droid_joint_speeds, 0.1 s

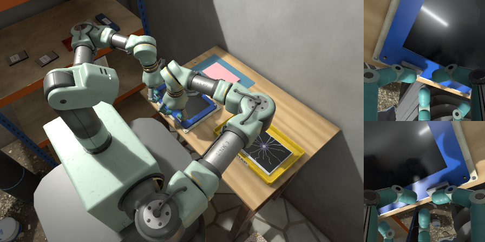R joints 92 -5 -90 107 -121 98 52, 330 151 857, 0 14 -99, -86 -50 -7, 25, tips 0 -21 132, 18 10 132, -18 10 132. L joints 85 68 -82 138 -118 104 7, 331 264 856, 0 -15 -99, 87 -49 7, 26, tips 0 21 132, 18 -11 132, -18 -11 133. Torso joints 257. Base. Camera 32 -373 1644, 30 49 -82, 79 -61 -8

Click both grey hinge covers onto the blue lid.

[-0.05, 0.00, -0.05, 0.00, -0.05, -0.04, 0.02, 0.82, 0.000, 0.000, 0.000, 0.000, 0.000, 0.000, 0.000, 0.000, 0.000, -0.07, -0.01, -0.03, 0.01, -0.06, -0.05, 0.04, 0.81, 0.000, 0.000, 0.000, 0.000, 0.000, 0.000, 0.000, 0.000, 0.000, 0.000, 0.000, 0.000, 0.00]
